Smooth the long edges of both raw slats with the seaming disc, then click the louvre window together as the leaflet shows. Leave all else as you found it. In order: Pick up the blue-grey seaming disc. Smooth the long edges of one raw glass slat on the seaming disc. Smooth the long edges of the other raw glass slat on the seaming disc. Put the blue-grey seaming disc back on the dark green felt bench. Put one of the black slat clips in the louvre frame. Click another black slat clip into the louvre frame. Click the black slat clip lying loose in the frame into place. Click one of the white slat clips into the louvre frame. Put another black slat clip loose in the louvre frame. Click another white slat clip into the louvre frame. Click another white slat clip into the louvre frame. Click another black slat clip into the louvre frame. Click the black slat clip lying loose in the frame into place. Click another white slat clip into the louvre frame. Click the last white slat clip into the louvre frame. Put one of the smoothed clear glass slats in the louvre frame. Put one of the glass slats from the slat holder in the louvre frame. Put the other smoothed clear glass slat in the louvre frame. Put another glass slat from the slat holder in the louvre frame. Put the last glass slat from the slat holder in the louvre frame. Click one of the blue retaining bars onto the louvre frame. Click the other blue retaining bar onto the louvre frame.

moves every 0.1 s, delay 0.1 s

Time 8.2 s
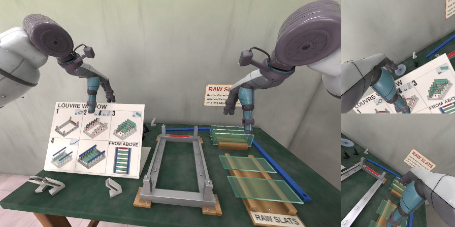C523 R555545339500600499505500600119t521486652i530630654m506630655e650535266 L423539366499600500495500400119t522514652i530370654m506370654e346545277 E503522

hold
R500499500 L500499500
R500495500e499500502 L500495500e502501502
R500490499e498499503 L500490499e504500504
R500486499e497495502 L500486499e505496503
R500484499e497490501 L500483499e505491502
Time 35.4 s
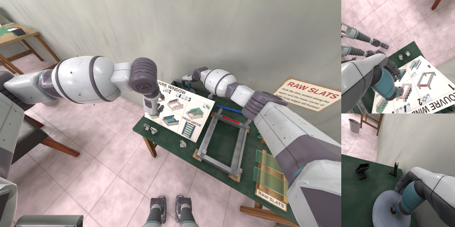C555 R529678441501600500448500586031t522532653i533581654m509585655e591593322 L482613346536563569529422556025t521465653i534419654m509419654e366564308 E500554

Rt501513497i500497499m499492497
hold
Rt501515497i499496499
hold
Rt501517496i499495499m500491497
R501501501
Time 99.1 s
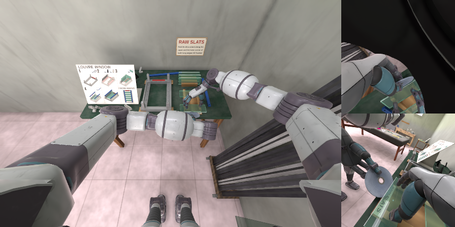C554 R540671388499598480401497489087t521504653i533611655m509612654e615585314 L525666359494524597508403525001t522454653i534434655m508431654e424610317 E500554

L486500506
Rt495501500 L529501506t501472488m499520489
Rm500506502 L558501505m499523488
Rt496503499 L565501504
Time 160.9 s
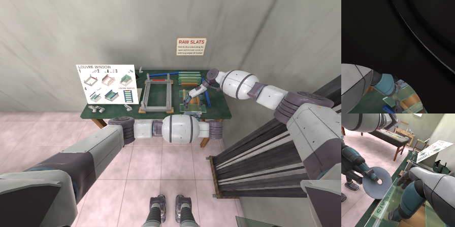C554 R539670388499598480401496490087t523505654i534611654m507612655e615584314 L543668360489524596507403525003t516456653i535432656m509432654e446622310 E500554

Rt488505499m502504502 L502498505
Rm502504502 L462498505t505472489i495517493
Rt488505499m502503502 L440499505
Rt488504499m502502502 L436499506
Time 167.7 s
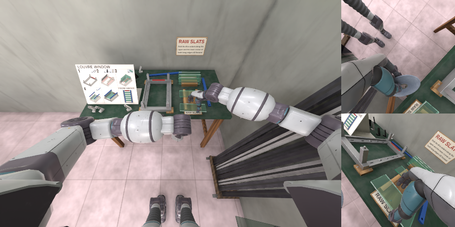C555 R540668385500600498469502595090t522502653i534612654m509613654e636590289 L511662338524557579518418554000t518456653i534436654m507438651e397614303 E500554

R500502500501530499500
R500501500501513499500
hold
hold
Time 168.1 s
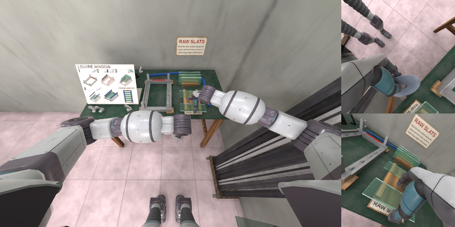C555 R541668385500600499503501600090t522502653i534612654m509613654e631598289 L511663338524557579518418554000t518456653i534436655m507438651e398614303 E500554

R500502499500500499500
hold
L499500499
L499499498
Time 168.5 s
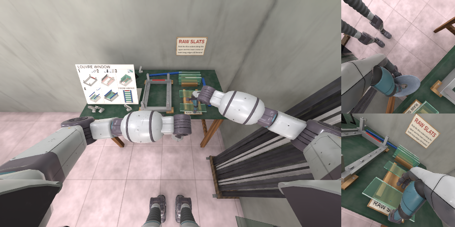C555 R541668385501600499503501600090t522502653i534612654m509613654e631598289 L511663338523557579518418554000t518456653i534436655m507438651e398614302 E500554

L499499497
hold
hold
hold
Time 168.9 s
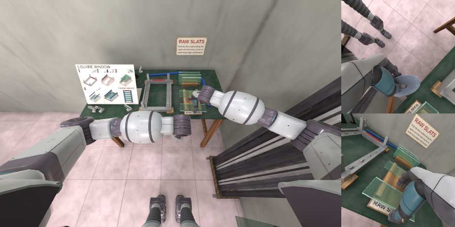C555 R541668385501600499503501600090t522502653i534612654m509613654e631598289 L511662337523557579518418554000t518456653i534436655m507438651e397614302 E500554

R497506502t500502500i500497500m500497500
R494512504t500504500i500495500m500495500
R495516503501500500500t500504500i500494500m500495500
R498514501t500504500i500494500m500495500
R500509499t500504500i500495500m500495500
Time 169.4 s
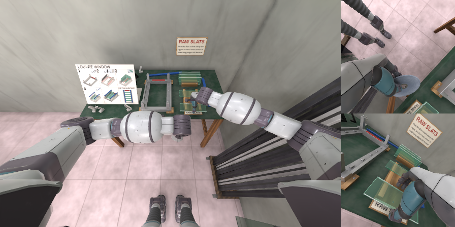C555 R539673386501600499503500600081t522506653i534607654m509608655e629601289 L511663337523557579518418554000t518456653i534436655m507438651e398614302 E500554

Rt500504500i500495500m500495500
Rt500504500i500495500m500495500
Rt500504500i500499500m500495500
Rt500503500i500499500m500499500
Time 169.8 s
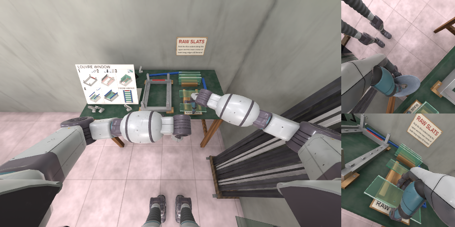C555 R539674386501600500503500600073t522509653i534602655m509602655e628602289 L511662337523557579518418554000t518456653i534436655m507438651e397614302 E500554

Rt500511500i500495500m500496499
Rt501519499i499490499m500492498
Rt501522498i499489499m500490498
Rt501523498i499488499m500489498
hold
Lt501485496i498507497
R501497497500498501500
R501495493500496501500
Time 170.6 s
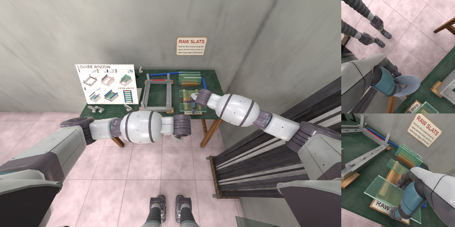C555 R539674386501600500503500600070t521511653i534601654m509601654e628602289 L511662337523557579518418554000t518456653i534436654m507438651e397614302 E500554

R501498493
R501503494500498500500t501517499i499491500m499492499
R500504497t500506500i500497500m500497500
R500501499500499500500t500499500i500501500m500501500
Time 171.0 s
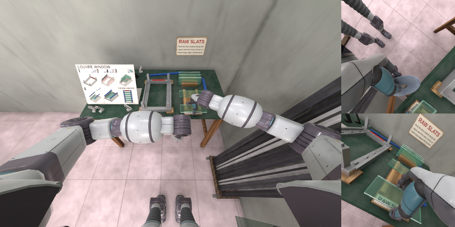C555 R539674384500600500499500600070t521511653i534601655m509602654e631601287 L511662337523557579518418554000t518456654i534436654m507438652e397614302 E500554

R500501500
Ri500501500m500501500
Rt500499500i500501500m500501500
Rt500497500i500503500m500503500
Rt500494500i500508500m500508500
Rt500494500i500508500m500508500
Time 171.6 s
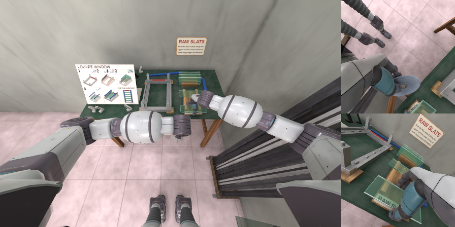C555 R539674384500600500498500600080t521506653i534607655m509607654e631601287 L511663337523557579518418554000t518456654i534436654m507438652e397614302 E500554

Rt500497500m500505500
R500498500
R500489500t500501500
R500481500500497500500
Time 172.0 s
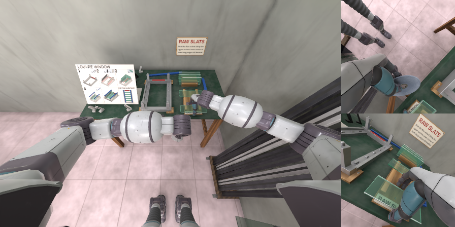C555 R539673383500600500498500600088t521504653i534612655m509612654e631600287 L511663337523557579518418554000t518456654i534436654m507438652e397614302 E500554

R500484500500481500500e513478501
R500494500499465500500
R502499500499459500500
R501501500499462501500
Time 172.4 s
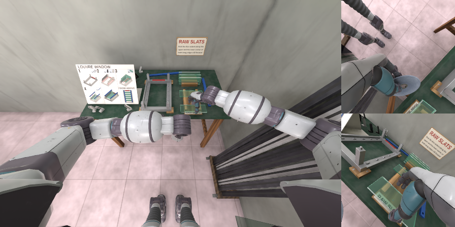C555 R539669384501600499460501592087t521504653i534612655m509612654e636591289 L511663337523557579518418554000t518456654i534436654m507438652e397614303 E500554

R500500501500465502500
R500499501500467502500e504473514
R501499501499469501500
R502500501499470501500
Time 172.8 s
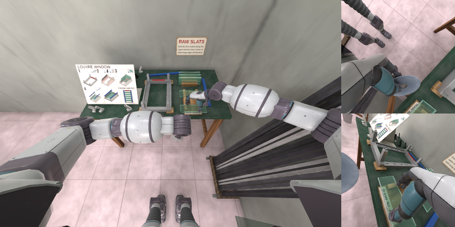C555 R539669383501600500426501568087t521504653i534612655m509612654e638583291 L511663337523557579518418554000t518456654i534436654m507438652e397614302 E500554

R500500501499470501500
R500500501499469501500
R499500500499467501500e483514511 Li498507497m501508495
R499500500499462501500e476523512
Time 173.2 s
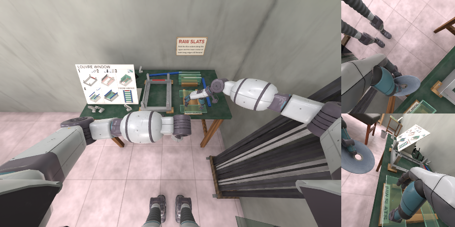C555 R539669384500600500405500531087t521504653i534612655m509612654e635581297 L511662337523557579518418554000t518456654i534436654m507438652e397614302 E500554

R500501500498460501500
R500501503492473502500
R500501506486489501500
R500502507483498500500
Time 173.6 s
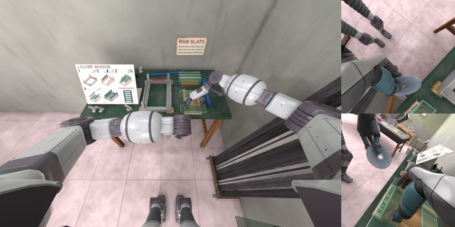C555 R540669384498600491401497487087t521504653i534612655m509612654e622588305 L511663337523557579518418554000t518456654i534437654m510437652e397614302 E500554

R500504506485500500500
R500510503491500500500
R500515501
R501521499
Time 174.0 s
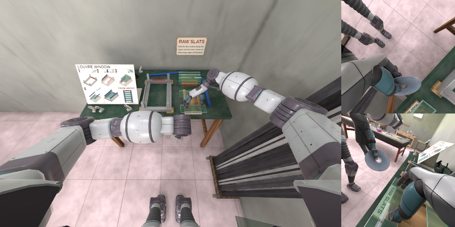C555 R539670386498597477401495488088t523503653i534612655m509612654e614590311 L511663337523557579518418554000t518456654i534437654m510437652e398615302 E500554

R501527498t498501500
R502527497t497502500
R503527497t496503500
Rt495505500m498503502
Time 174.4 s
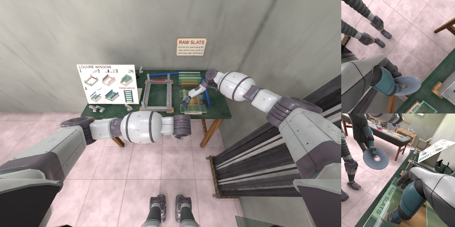C554 R539671388500598479401498488090t524500653i534612655m510610652e613591314 L511663338524557579518418554000t518456654i534437654m510437652e398615304 E500554

Rt495506501m498503503
Rt494506501 L503497506500499500500t502483495i498507498m498511494
Rt494507501m497503504 L514498512499493499500t503480493i497509497m497513493
Rt494507501 L527498519497486497500t502479493
